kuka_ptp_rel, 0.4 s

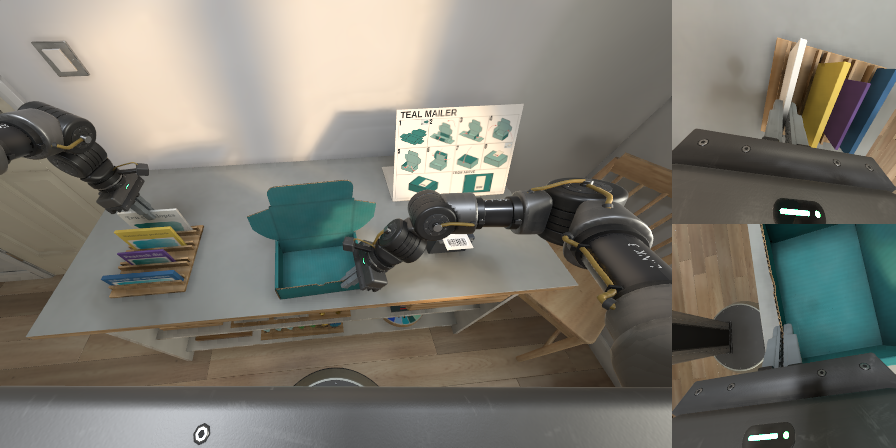R joints 71 28 -99 114 -47 -13 67, 394 -25 59, -7 54 -84, 99 14 0, 3. L joints 96 47 -126 54 -63 31 17, 578 538 115, 1 -17 -99, -100 -10 0, 6. Torso joints 775. Base. Head 0 53. Camera 125 1 663, 61 0 -80, 0 -100 0

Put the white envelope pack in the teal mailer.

R: PTP_REL {A1 -0.34, A2 0.02, A3 -0.07, A4 -0.73, A5 0.25, A6 0.26, A7 -0.74}
R: GRIP(0.0)
L: PTP_REL {A1 9.00, A2 0.38, A3 2.59, A4 7.36, A5 -8.75, A6 -2.07, A7 3.45}
L: GRIP(0.0)
